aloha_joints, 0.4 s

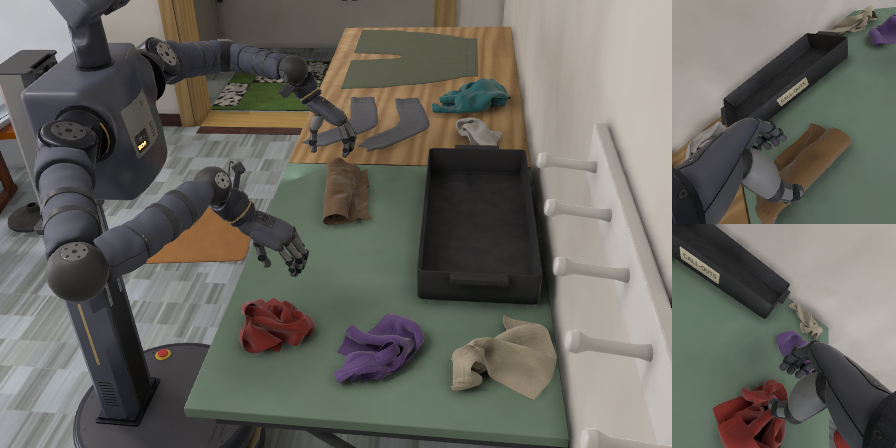R joints 69 65 -79 133 44 -74 74, 460 -211 154, 1 7 -100, 100 -2 0, 46, tips 15 18 124, 21 78 125, 4 80 125, -12 81 121, -27 82 109. L joints 33 71 -36 122 62 -64 37, 481 281 151, -5 -14 -99, -98 17 3, 70, tips 15 -4 125, 21 -89 126, 4 -89 125, -13 -90 121, -27 -89 109. Torso joints 702. Base. Camera 801 -1345 1019, -16 82 -55, 99 15 -6
[0.571, 1.231, -0.620, 2.127, 1.081, -1.115, 0.650, 0.73, 0.015, -0.004, 0.125, 0.021, -0.089, 0.126, 0.004, -0.089, 0.125, -0.013, -0.090, 0.121, -0.027, -0.089, 0.109, 1.205, 1.135, -1.376, 2.329, 0.766, -1.298, 1.300, 0.48, 0.015, 0.018, 0.124, 0.021, 0.078, 0.125, 0.004, 0.080, 0.125, -0.012, 0.081, 0.121, -0.027, 0.082, 0.109, 0.702, 0.000, 0.000, 0.000]

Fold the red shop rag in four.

[0.571, 1.230, -0.621, 2.126, 1.080, -1.115, 0.650, 0.73, 0.015, -0.004, 0.125, 0.021, -0.088, 0.125, 0.004, -0.090, 0.125, -0.013, -0.090, 0.121, -0.027, -0.092, 0.108, 1.178, 1.222, -1.374, 2.322, 0.777, -1.206, 1.232, 0.52, 0.015, 0.015, 0.125, 0.021, 0.079, 0.125, 0.004, 0.080, 0.125, -0.012, 0.081, 0.121, -0.027, 0.083, 0.109, 0.702, 0.000, 0.000, 0.000]
